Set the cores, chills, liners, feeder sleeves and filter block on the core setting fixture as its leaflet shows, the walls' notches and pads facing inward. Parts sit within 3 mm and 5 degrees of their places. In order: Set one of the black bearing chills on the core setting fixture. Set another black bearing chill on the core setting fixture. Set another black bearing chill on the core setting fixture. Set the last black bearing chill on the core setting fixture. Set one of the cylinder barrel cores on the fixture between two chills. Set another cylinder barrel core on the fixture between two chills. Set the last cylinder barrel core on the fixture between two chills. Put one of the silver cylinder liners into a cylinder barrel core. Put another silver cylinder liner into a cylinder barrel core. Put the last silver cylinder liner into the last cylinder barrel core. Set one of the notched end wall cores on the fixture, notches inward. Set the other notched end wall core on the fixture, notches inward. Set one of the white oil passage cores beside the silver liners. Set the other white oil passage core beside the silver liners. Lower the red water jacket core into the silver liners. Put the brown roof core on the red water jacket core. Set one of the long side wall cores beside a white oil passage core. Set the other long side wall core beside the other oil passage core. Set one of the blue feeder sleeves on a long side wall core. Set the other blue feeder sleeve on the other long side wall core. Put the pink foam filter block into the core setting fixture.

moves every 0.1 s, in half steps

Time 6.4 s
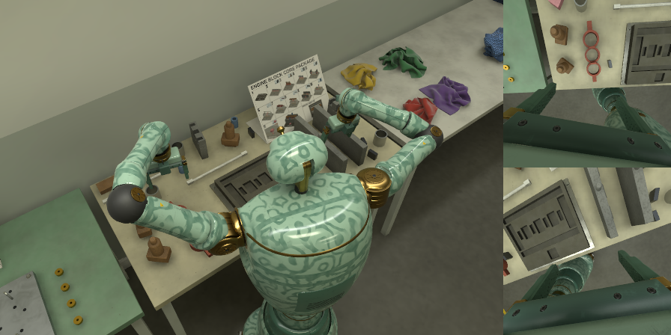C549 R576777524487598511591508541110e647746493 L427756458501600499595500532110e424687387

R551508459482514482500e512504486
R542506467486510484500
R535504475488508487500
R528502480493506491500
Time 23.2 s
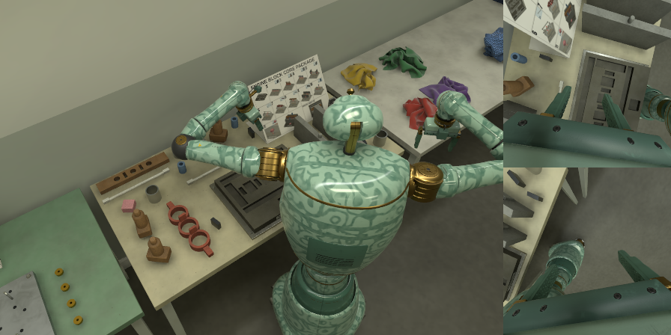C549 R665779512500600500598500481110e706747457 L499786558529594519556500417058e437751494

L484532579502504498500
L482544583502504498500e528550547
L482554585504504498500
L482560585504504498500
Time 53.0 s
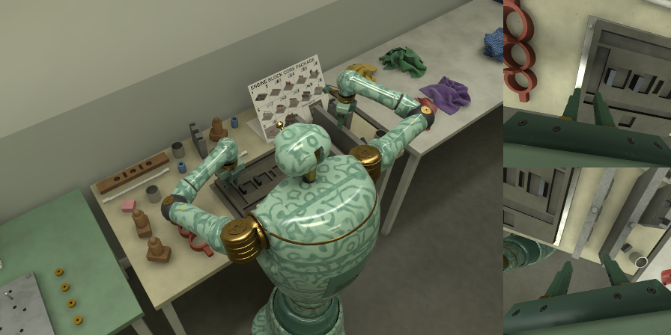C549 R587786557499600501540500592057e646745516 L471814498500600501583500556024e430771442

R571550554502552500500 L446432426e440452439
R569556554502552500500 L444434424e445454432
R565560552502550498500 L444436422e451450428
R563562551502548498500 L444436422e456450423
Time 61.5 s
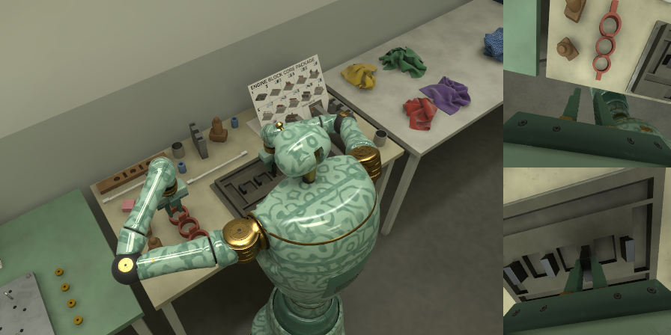C549 R513833537499600500583501556016e586771539 L429778442500600499583501556024e412745376

R502500500
R502502500
R502508500
R500516500500498500500
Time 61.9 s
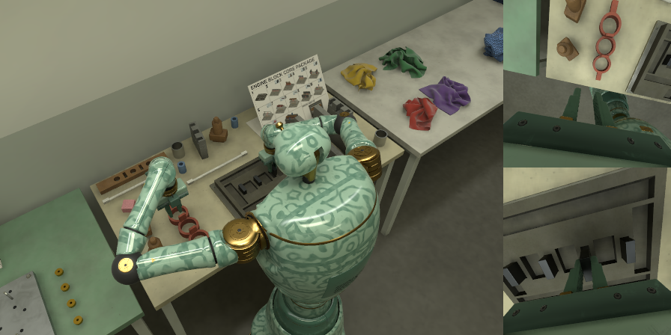C549 R513834537499600500583501556016e586771539 L429778442500600499583501556024e412745376

R500518498
R500518498
R502520500
R502520500
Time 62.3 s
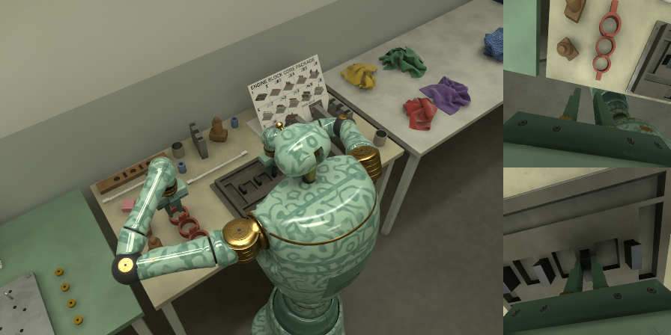C549 R513839537499600500582501557016e586774538 L429778442500600499583501556024e412745376

R502512498
hold
hold
R500500498500500500515
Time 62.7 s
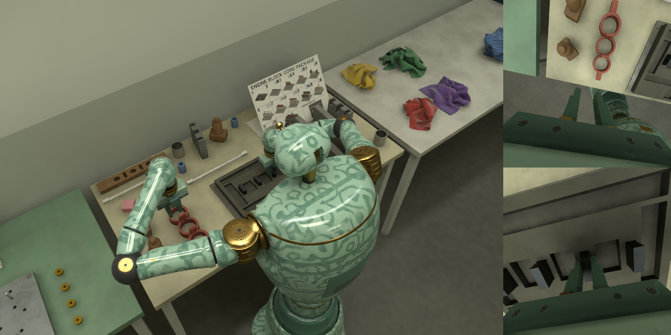C549 R513840537499600500582501557016e586775537 L429778442500600499583501556024e412745376

R500500498500500500509
hold
hold
R502496500 L498500502
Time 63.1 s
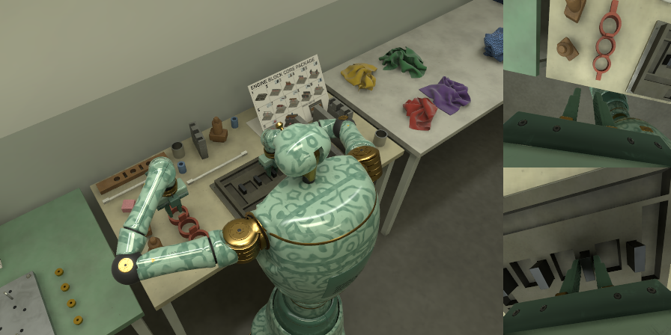C549 R513840537499600500582501557025e585775537 L429778442500600499583501556024e412745376

R502480500 L479502513502502500500
R502460500 L455506526502506500540
R504440500 L434514538500510500540
R510426501 L421524546500512500540
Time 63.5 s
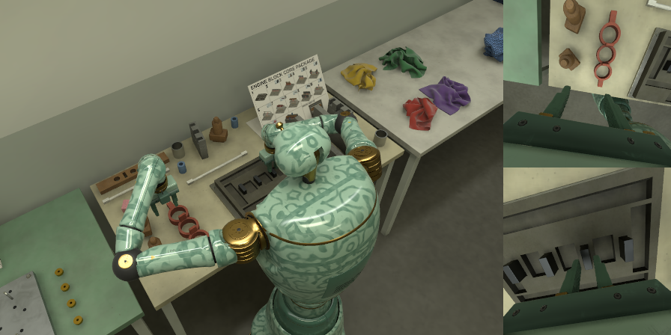C549 R514831537498600500582501557025e587771539 L419781449501600500586500552070e411746379

R524412501 L414534551500512502527
R538406499 L412540551500512502500
R550406500 L414546553502512502500
R556410499 L416552553502512502500
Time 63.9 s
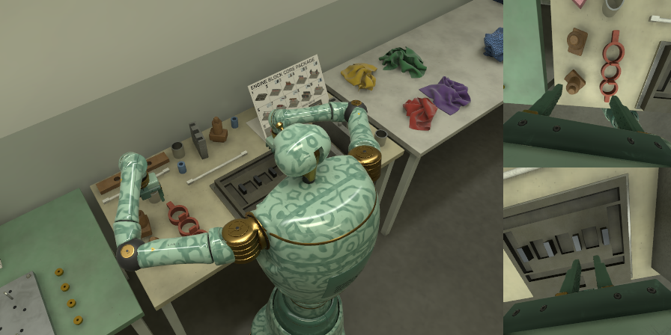C549 R523811537498600501582501557025e594759542 L400790460501600500590499544088e410752389

R564412500 L416558551502512504500e504548562
R568416500 L419562546502512504500
R572420499 L432566539502510504500
R576424499 L445564531500508504500
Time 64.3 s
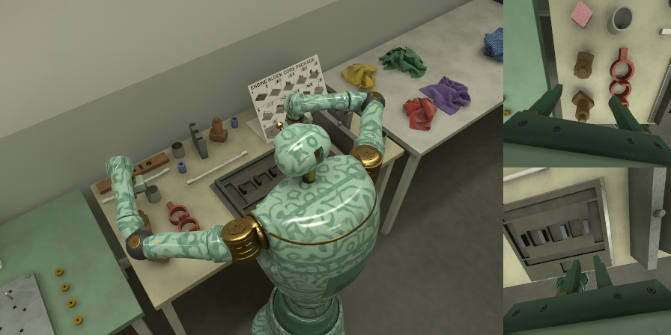C549 R537793536498600501582501557025e608747540 L384804470501600500593499537088e412762403

R583430500 L462556521500506504500
R583436500 L479546513
R581446500498500500500 L491526505
R574458499 L498508502
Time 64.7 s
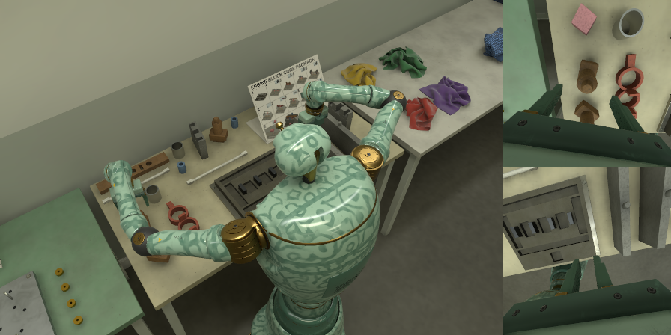C549 R554781537497600501582502557025e625741533 L380812472501600500594499535088e413766408

R564472498
R548486500
R528494501
hold
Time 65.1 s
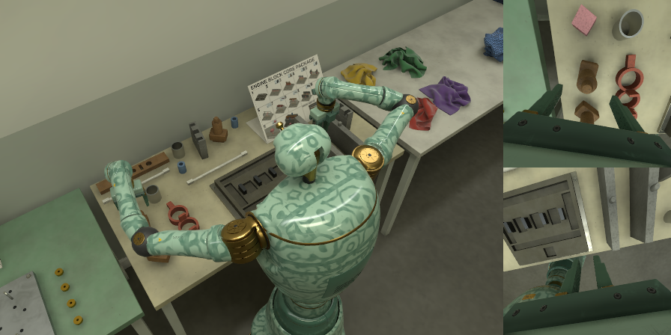C549 R563778536497600500582502557025e634741527 L380812472500600501594500535088e413766408

hold
hold
hold
L500516500
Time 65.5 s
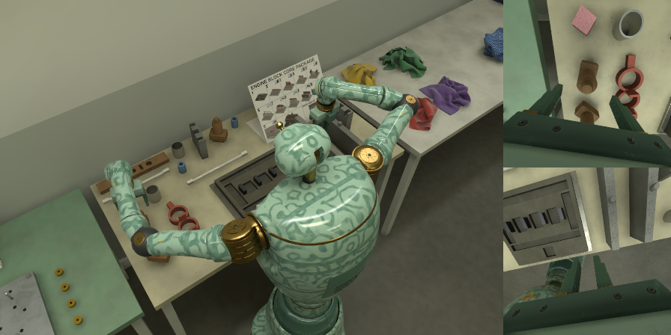C549 R563778536498600500582502557025e634741527 L380812472500600501594500535088e413767408

L500536500500500498500
L500552500
L500558500500500500500
L500560500
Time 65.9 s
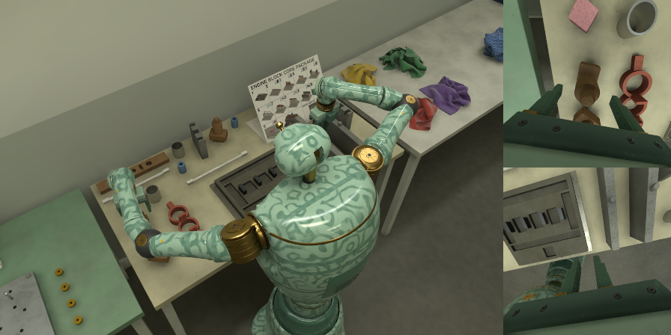C549 R563778536498600500582502557025e634741527 L380824472501600500594499535088e415771409

L500556498
L500546498
L502532500
L502516500
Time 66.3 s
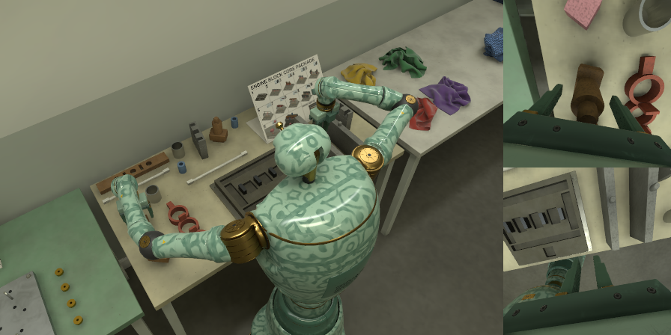C549 R563778536498600500582502557025e634741527 L380833472501600500594499535088e417775410

hold
hold
L500498498500500500460
L500498500500500500460
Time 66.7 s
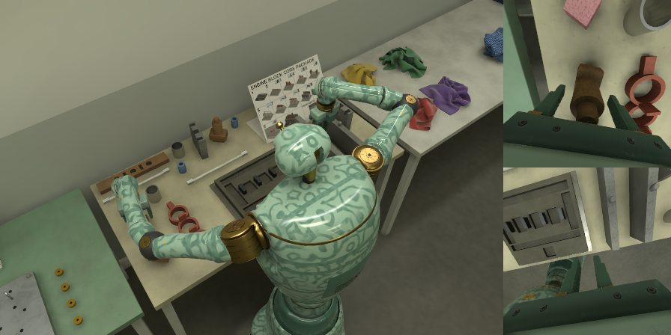C549 R563778536498600500582502557025e634741527 L380833472501600500594499535064e417775410

L500498500500500500460
L500498500500500500487
hold
hold
L500480500
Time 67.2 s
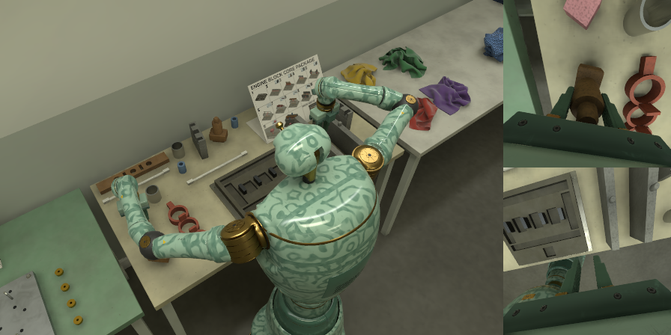C549 R563778536498600500582502557025e634741527 L380833472501600500594499535048e417775410

L504460501
L523442509500498500500
L547434518500496500500
L568438530
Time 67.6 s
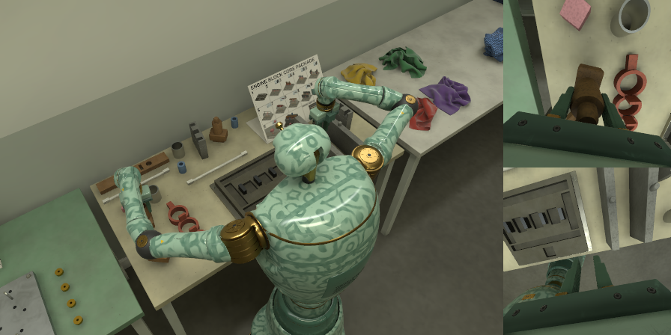C549 R563778536498600500582502557025e634741527 L387821475501600500593500537048e415772409

L583448536502496500500
L593458539500494500500
L598462540500494500500
L600466544500494500500
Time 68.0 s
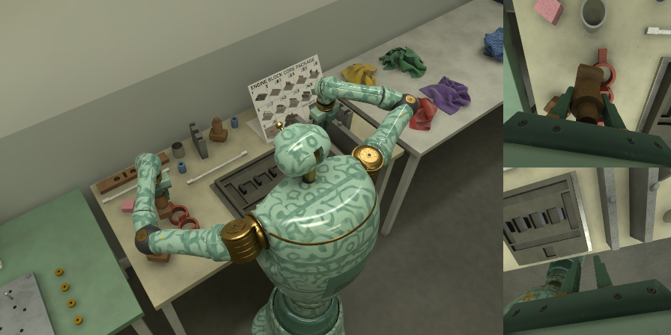C549 R563778536498600500582502557025e634741527 L404814482500600500592500540048e415769411

L602470544502494498500
L600476542502494498500
L602478542500494500500e514494549
L602480542500494500500
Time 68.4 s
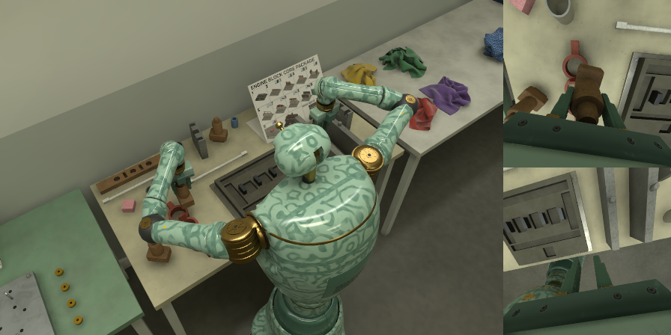C549 R563778536498600500582501557025e634741527 L428809492500600499589500545048e417767420

L602482544502494500500
L602484542502494498500
L600486540500494498500
L600490542500494500500e536494566
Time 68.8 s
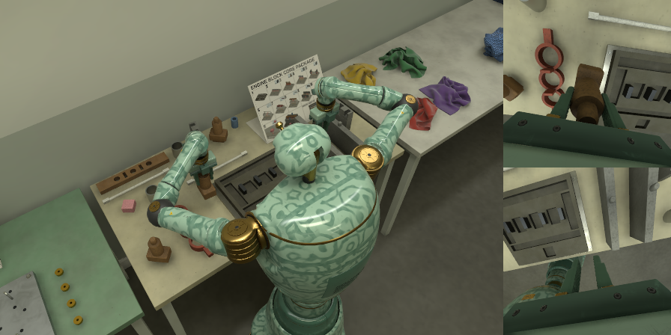C549 R563778536498600500582501557025e634741527 L449807501500600499587500549048e422764433

L602492542500496500500
L600496542500496500500
L600500542502494500500
L600506540502494500500e558504559
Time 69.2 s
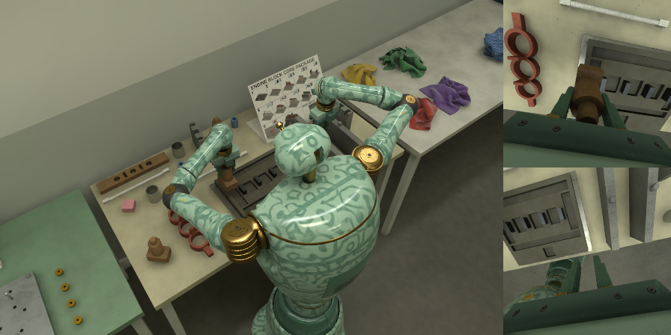C549 R563778537498600500582501557025e634741527 L471808510500600500585500552048e432763448

L597510538502494500500
L587518536500494498500
L572524529
L549530518502498500500
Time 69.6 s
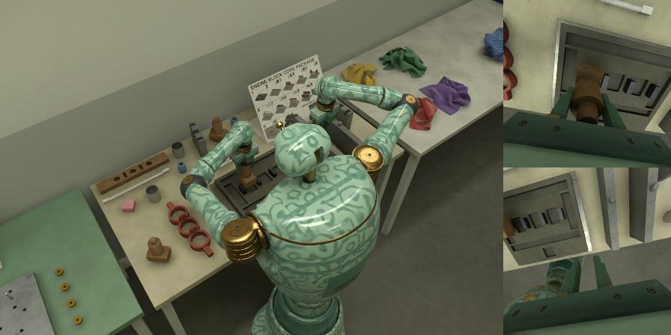C549 R563778537498600500582502557025e634741527 L487812517500600499583500555048e445765458

L528530511
L510518503
L502506500500500500500
hold
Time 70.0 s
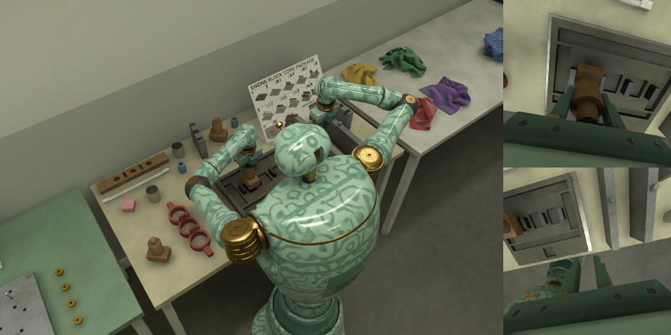C549 R563778537498600500582502557025e634741527 L490817519500600500583500556048e448768460

hold
hold
L500500498
L500504498498500500500
L500514500
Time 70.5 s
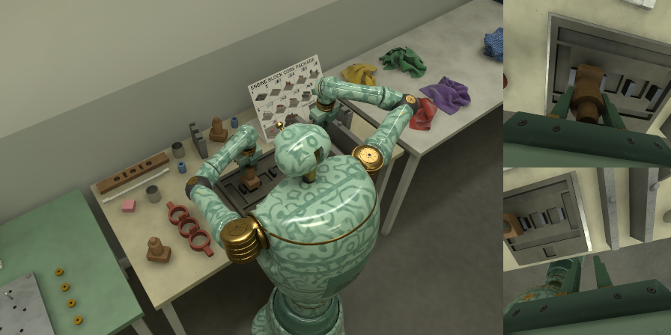C549 R563778537498600500582502557025e634741527 L490818519500600499583500556048e449768460

L500522500
L500522498e505524493
L500518498e505522493
L500518498e503516496
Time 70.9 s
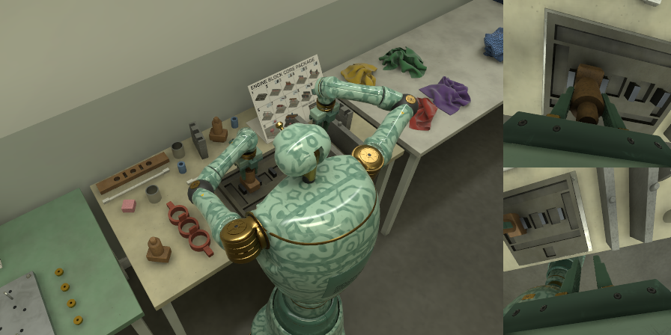C549 R563778537498600500582502557025e634741527 L490824519500600499583500556048e450773459

L502518498e503512496
L500510498e502508498
Le500504498
hold
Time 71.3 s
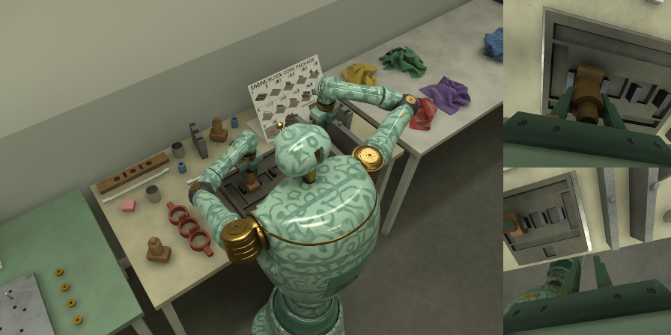C549 R563778536498600500582502557025e634741527 L490825519500600500583500556048e451775458

hold
L500506500500500500515
L500506500500500500508
hold
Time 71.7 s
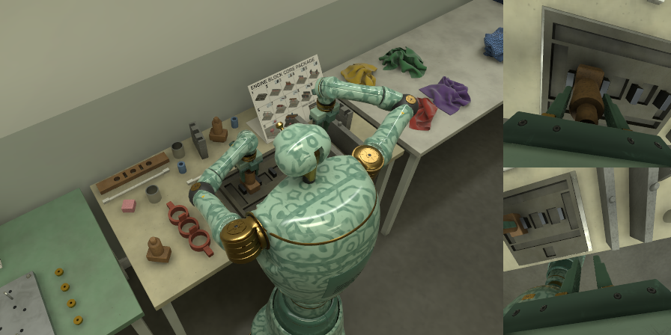C549 R563778537498600500582502557025e634741527 L490826519500600500583500556056e451775458

hold
L502486498
L502464498
L500440498
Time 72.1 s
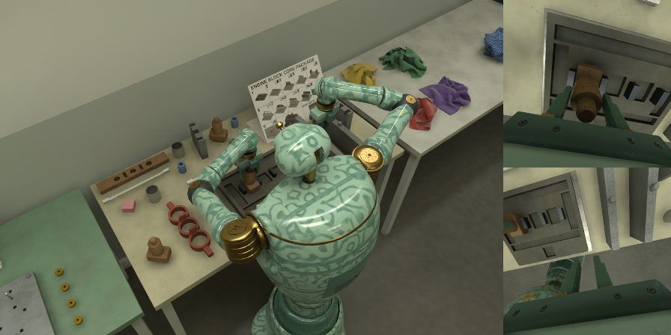C549 R563778537498600500582502557025e634741527 L490821519500600500583500556056e450773459

L498422498
L484418486500504500532
L459426463498510498500
L436444441498514498500
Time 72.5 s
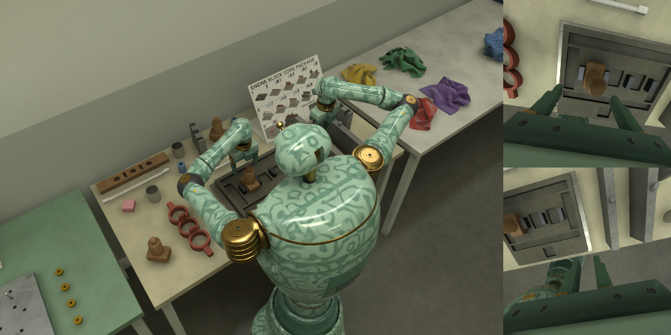C549 R563778537498600500582502557025e634741527 L485805513501600500586500552088e443762458

L421462431498518500500e424482439
L416476426498518500500e427494428
L418484424498518500500e430498420
L416490424498520500500e437502415
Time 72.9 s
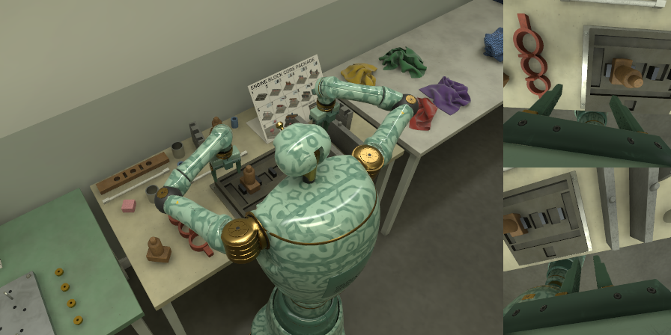C549 R563778537498600500582502557025e634741527 L469800500500600500591500541088e427760443

L414494424498520500500e443504410
L414498422498520500500e450506407
L416502422498520500500e458508404
L414502424498520500500e466508401
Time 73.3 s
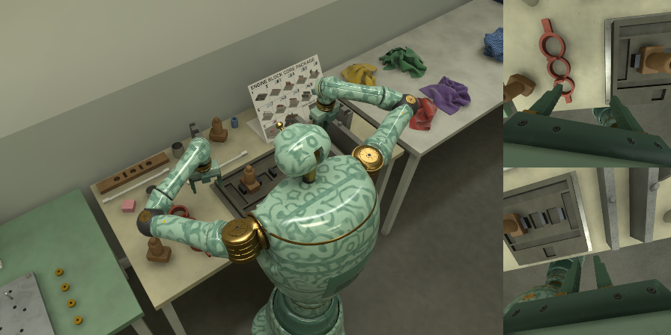C549 R563778537498600500582502557025e634741527 L449799482501600500597499525088e416761422

L414504424498520500500e474508401
L414506424498520500500e481508400
L414510422498520500500e490508401
L414512422498518502500e496506402
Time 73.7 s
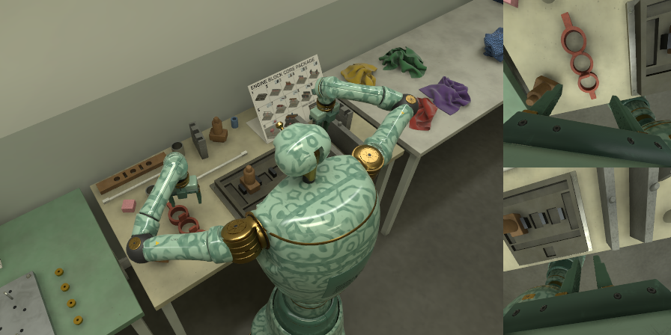C549 R563778536498600500582502557025e634741527 L431801466501600500599499511088e412763401

L416514424498518502500
L416516424498520500500
L416520424500520500500
L421522429500518502500
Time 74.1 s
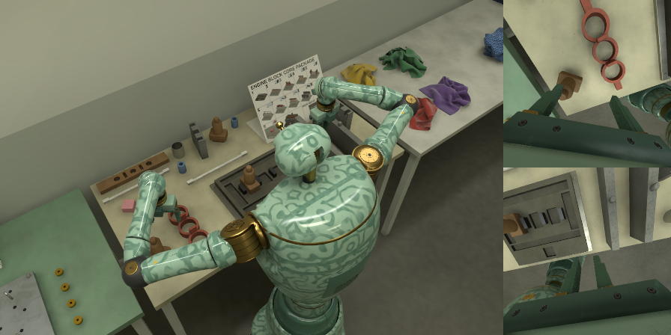C549 R563778537498600500582502557025e634741527 L415804452501600500600499498088e413763381

L430526436500516502500
L443528451498512502500
L461530464498508502500
L477524481500506500500
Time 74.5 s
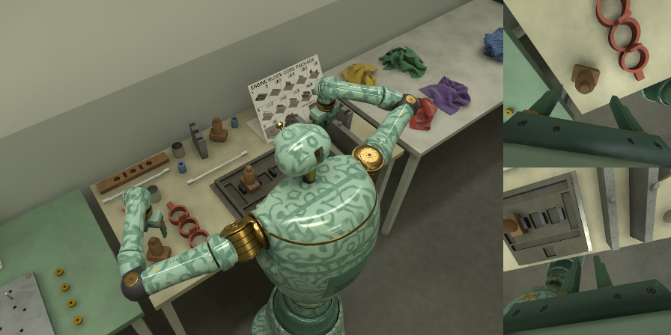C549 R563778536498600500582502557025e634741527 L402811441501600499599499488088e415760370

L491512491500502500500
hold
hold
hold
hold
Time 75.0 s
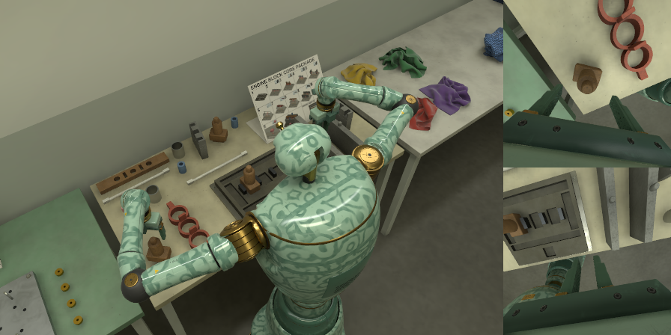C549 R563778536498600500582502557025e634741527 L401812440501600499599499488088e416760369

L502516500
L504536501
L502552500
L500560500502500502500
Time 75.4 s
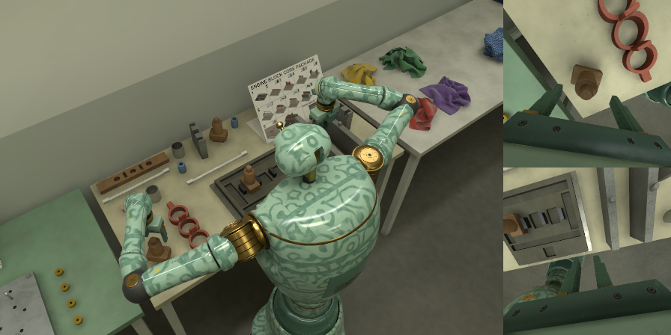C549 R563778536498600500582502557025e634741527 L402819440501600499599499488088e416763370

L500560498
L502554498
L502544500e506526503
L500532500
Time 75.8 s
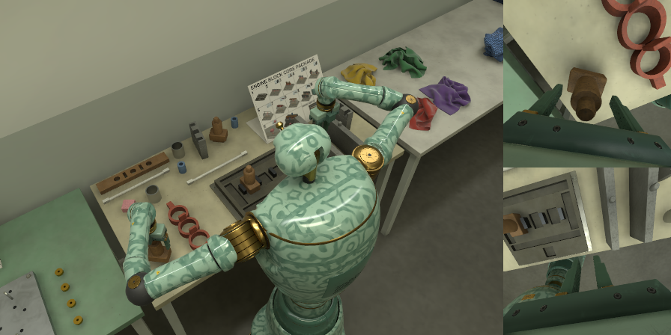C549 R563778536498600500582502557025e634741527 L402831440500600500599500488088e417767370

L500516500500500500500
hold
hold
L500500498500500500460
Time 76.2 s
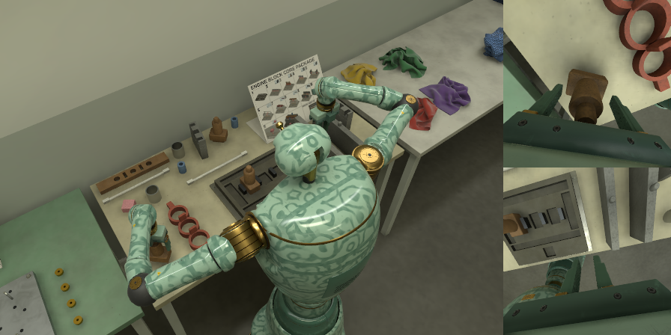C549 R563778536498600500582502557025e634741527 L402833440500600500599500488088e417769370

L500500498500500500460
L500500500500500500460
L502498500500500500486
hold
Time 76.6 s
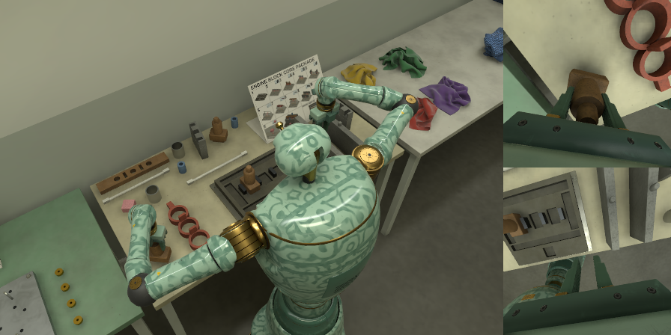C549 R563778536498600500582502557025e634741527 L402833440500600500599500488048e417769370

hold
hold
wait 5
L502478500
L504454500
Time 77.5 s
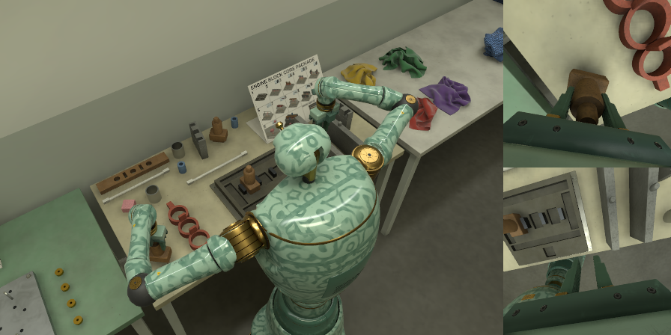C549 R563778536498600500582502557025e634741527 L402832440501600500599499488048e417768370

L509428505
L517410510500502500500
L530400518500506500500
L541398525500506502500
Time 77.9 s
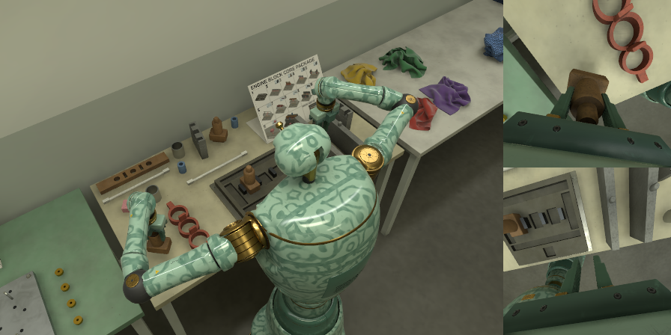C549 R563778536498600500582501557025e634741527 L406815442501600500599499486048e416763371

L552400530500508502500
L559404535502508500500
L565410538502508500500
L569416540500510500500
